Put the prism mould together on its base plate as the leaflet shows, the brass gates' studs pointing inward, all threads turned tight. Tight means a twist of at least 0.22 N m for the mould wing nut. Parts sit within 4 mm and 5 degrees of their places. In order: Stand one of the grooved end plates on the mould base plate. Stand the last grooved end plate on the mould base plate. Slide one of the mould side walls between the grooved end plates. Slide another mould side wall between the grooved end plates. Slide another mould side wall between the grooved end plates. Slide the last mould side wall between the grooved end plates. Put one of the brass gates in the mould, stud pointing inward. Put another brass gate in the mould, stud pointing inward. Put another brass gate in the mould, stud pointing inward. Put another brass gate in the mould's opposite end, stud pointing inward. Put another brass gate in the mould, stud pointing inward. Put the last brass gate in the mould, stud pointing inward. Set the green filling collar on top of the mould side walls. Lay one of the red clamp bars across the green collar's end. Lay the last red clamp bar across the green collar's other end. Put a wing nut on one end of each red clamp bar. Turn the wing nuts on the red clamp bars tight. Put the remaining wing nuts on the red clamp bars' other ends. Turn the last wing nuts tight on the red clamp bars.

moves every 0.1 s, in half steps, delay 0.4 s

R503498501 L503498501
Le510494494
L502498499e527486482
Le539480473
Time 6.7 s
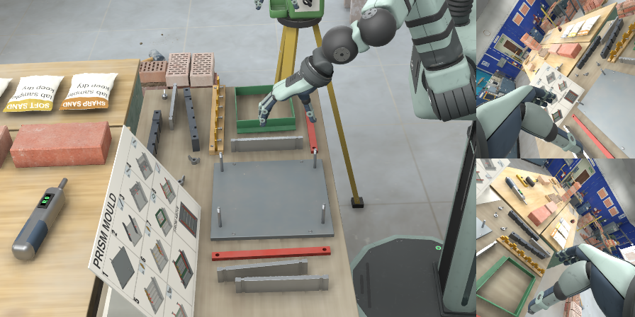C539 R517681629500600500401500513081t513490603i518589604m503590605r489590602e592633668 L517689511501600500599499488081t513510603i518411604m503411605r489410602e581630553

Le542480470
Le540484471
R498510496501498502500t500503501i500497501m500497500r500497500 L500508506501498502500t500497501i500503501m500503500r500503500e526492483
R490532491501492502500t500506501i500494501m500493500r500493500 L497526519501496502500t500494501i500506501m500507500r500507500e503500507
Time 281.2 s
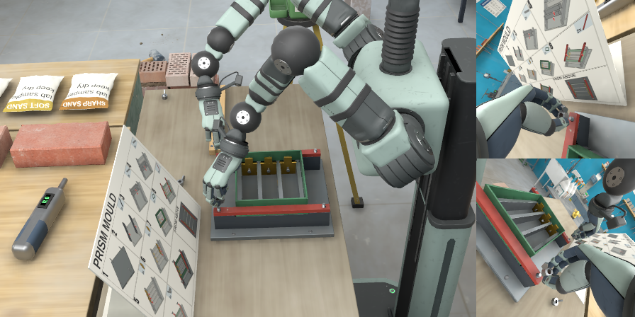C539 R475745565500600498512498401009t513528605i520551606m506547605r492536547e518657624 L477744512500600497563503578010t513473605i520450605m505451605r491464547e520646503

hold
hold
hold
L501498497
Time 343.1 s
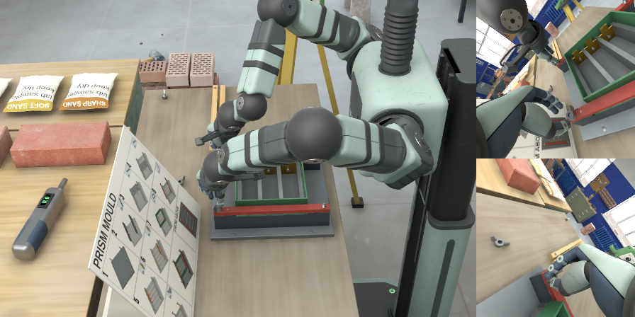C539 R474750564498600501467499594000t502531602i517531600m505555607r492535548e516654569 L477743512501600500533500405022t513478604i520444605m505444605r492466555e524653449

R510468509501470497500t504493501i500510501m500506499r500500502
R509462507499472498500t508492503i501518503m497502499r500500504
R503476503500482500500t509494503i502518504m496499499r500500505
Rt508497502i502511503m496497499r500500504
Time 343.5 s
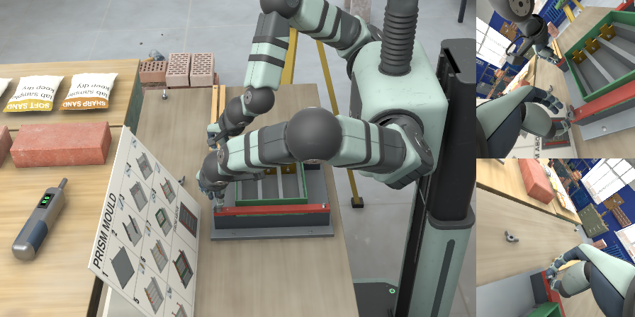C539 R475750564499600500446500584004t500530601i517536601m510557607r492534549e517651572 L477744512501600500533500405022t513478604i520444605m505444605r492466555e524653449

Rm497497499r500500503
hold
R503498503t502500500
hold
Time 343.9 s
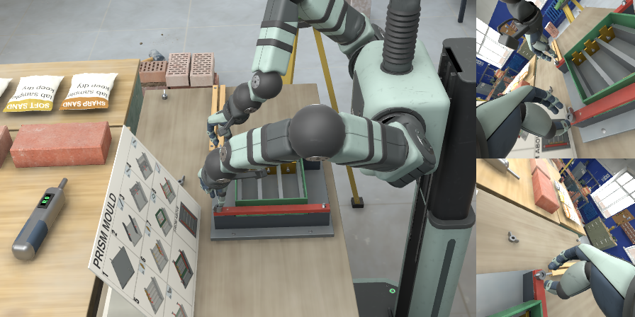C539 R477744565500600501432500573021t508523604i518554604m508559606r492534553e521645576 L478743512500600500533500405022t513478604i520444605m505444605r492466555e524653449

R504496505
R504496505
hold
hold
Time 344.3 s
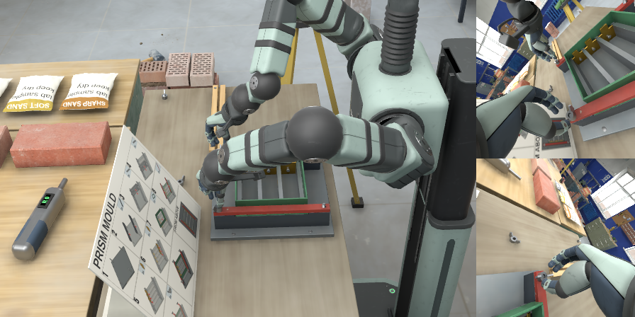C539 R476744565500600501432500573022t512522604i519556605m505557605r492534555e521645576 L477743512501600500533500405022t513478604i520444605m505444605r492466555e524653449

hold
R503486503t500498500i500502500m500502500 L503488501t500502500i500498500m500498500
R503476501 L503478503
R503482501m500501500 L503482503
hold
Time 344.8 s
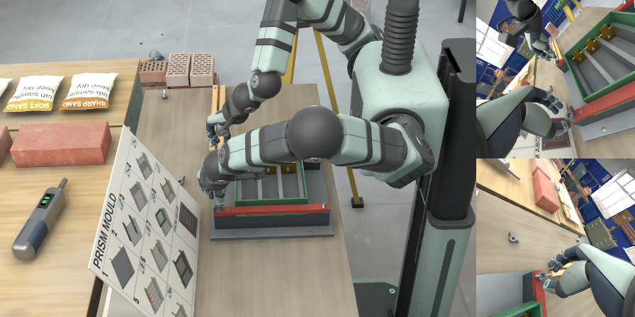C539 R476743565500600501432500573022t513522604i519556605m505557605r492534555e521645577 L477743512500600500533500405022t513478604i520444605m505444605r492466555e524653449

R501498502
hold
hold
hold
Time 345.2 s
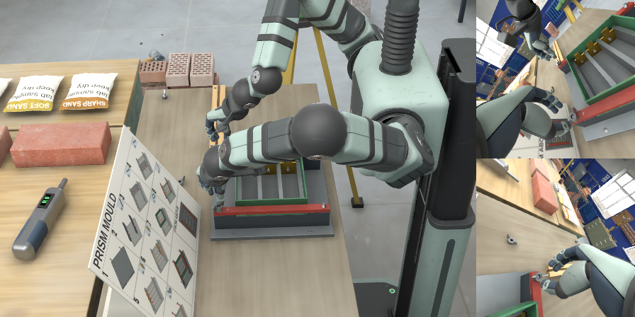C539 R476740565500600501432500573025t512521604i519558605m505559605r492534555e523643577 L477741512500600500533500406025t513479604i520442605m505442605r492466555e525652449

R503500501
L503496503
hold
R501500502
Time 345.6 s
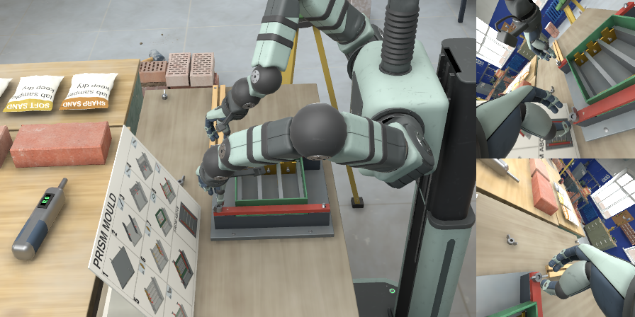C539 R476740565500600501432500573025t512521604i519558605m505559605r492534555e523643577 L477741512501600500533500405026t513480604i520442605m505442605r492466555e525652449

hold
hold
B502496496
B506485485
L500500506 B512471470
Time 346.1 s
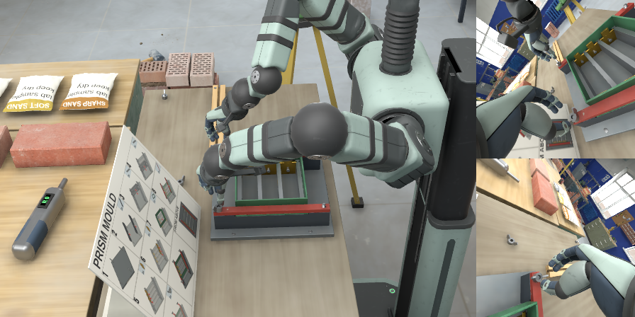C539 R476740565500600501432500573025t512521604i519558605m505559605r492534555e523643577 L477740512500600500533500405026t513480604i520442605m505442605r492466555e525651449

B517459458
B519452451
B518452452
B516460459
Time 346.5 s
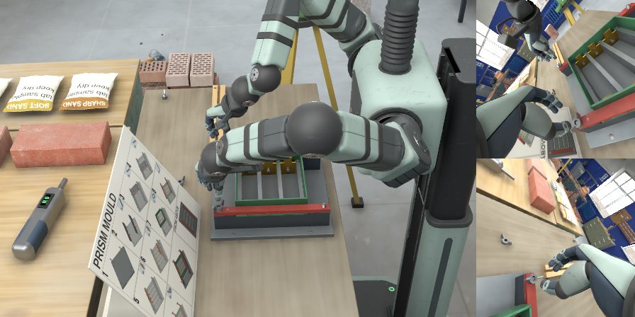C539 R476740570500600501434499575025t512520604i519558605m505558605r492534555e523643581 L475740518500600501530501405026t513480604i520442605m505442605r492466555e522651452

B511473472
B505489487
hold
hold
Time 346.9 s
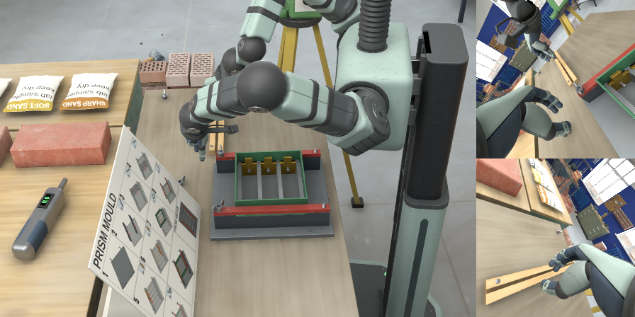C539 R473741609501600500445501584025t512521604i519558605m505558605r492534555e522643609 L466741557501600499516499401026t513480604i520442605m505442605r492466555e504651482

hold
hold
hold
R504500505498500501500
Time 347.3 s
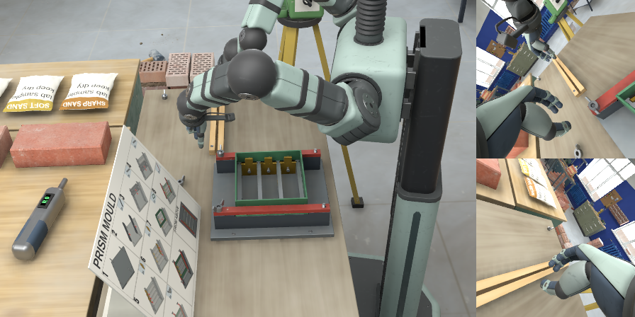C539 R475740616500600501448500585025t512520604i519558605m505558605r492534555e523643618 L465740564500600500513500401026t513480604i520442605m505442605r492466555e499651492

R504498498
hold
hold
hold
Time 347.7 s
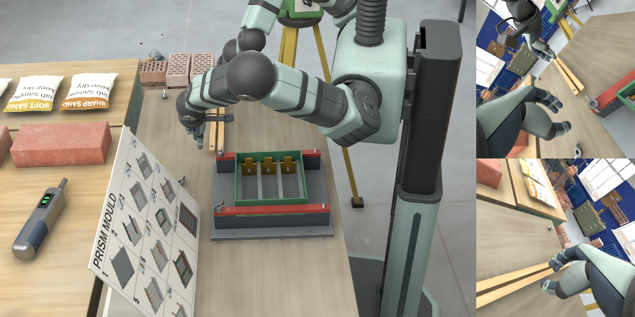C539 R474741617500600500448500586025t512520604i519558605m505558605r492534555e523643619 L465741565500600500513500401026t513480604i520442605m505442605r492466555e499651493

R488506518500490500500 L498496501500494500500
R472514533500480500500 L492494497500488500500
R458522550500470500500 L487496495500482500500
R446526559500464500500 L484498492500478500500
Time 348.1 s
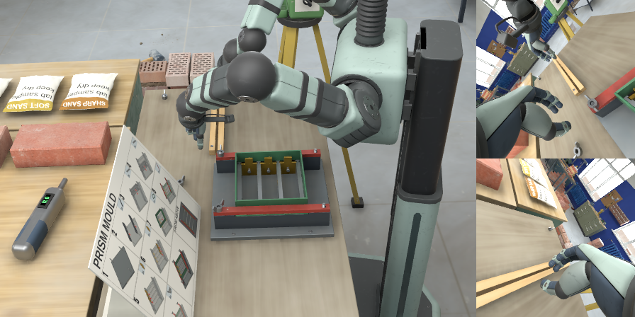C539 R474740616500600500448500585025t512520604i519558605m505558605r492534555e523643619 L465740564500600500513500401026t513480604i520442605m505442605r492466555e499651492

R441526563500462500500 L481500490500474500500
R441524563500460500500 L480502489498472501500
R442524565498460501500 L479504487498470501500
R442522565499460503500 L479506487500470500500
